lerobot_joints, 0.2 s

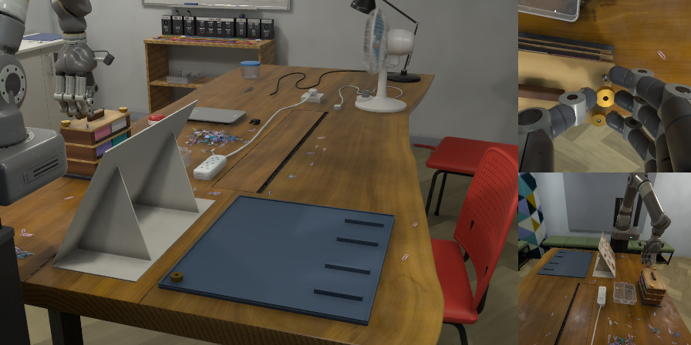R joints -3 29 18 104 -27 57 -172, 570 162 203, 0 0 -100, -100 -7 0, 19, tips 0 -21 176, 30 13 176, 0 22 178, -30 13 176. Torso joints 753. Base. Camera -765 -787 609, 89 30 -35, 32 -95 0
{"j1.pos": -2.9, "j2.pos": 28.9, "j3.pos": 18.4, "j4.pos": 104.0, "j5.pos": -27.0, "j6.pos": 57.2, "j7.pos": -172.4, "grip.pos": 13, "thumb_x.pos": 0.0, "thumb_y.pos": -21.0, "thumb_z.pos": 175.9, "index_x.pos": 30.3, "index_y.pos": 12.7, "index_z.pos": 176.2, "middle_x.pos": 0.0, "middle_y.pos": 21.7, "middle_z.pos": 178.5, "ring_x.pos": -30.3, "ring_y.pos": 13.0, "ring_z.pos": 176.1, "t1.pos": 752.7, "forward.pos": 0.0, "left.pos": 0.0, "turn_left.pos": 0.0}

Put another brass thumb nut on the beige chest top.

{"j1.pos": 0.3, "j2.pos": 30.9, "j3.pos": 21.9, "j4.pos": 102.3, "j5.pos": -30.0, "j6.pos": 59.9, "j7.pos": -172.9, "grip.pos": 3, "thumb_x.pos": 0.0, "thumb_y.pos": -12.8, "thumb_z.pos": 173.4, "index_x.pos": 30.3, "index_y.pos": 12.6, "index_z.pos": 176.2, "middle_x.pos": 0.0, "middle_y.pos": 7.8, "middle_z.pos": 173.5, "ring_x.pos": -30.3, "ring_y.pos": 13.7, "ring_z.pos": 176.2, "t1.pos": 752.0, "forward.pos": 0.0, "left.pos": 0.1, "turn_left.pos": 0.0}
